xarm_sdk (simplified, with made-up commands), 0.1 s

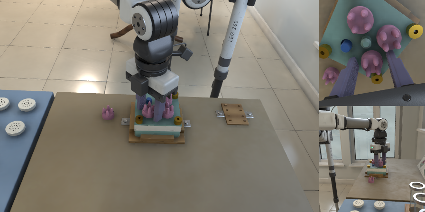R 674 23 69, 0 1 -100, 40 92 1, 44. Base. Camera 1074 155 489, -70 -19 -69, -33 94 8
arm.set_servo_cartesian([673.7, 23.4, 68.6, 179.4, -0.4, 156.6])
arm.set_gripper_position(343)
base.move(0.0, 0.0, 0.0)

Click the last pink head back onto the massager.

arm.set_servo_cartesian([673.2, 23.6, 76.1, 179.4, -0.4, 156.6])
base.move(0.1, 0.0, 0.0)
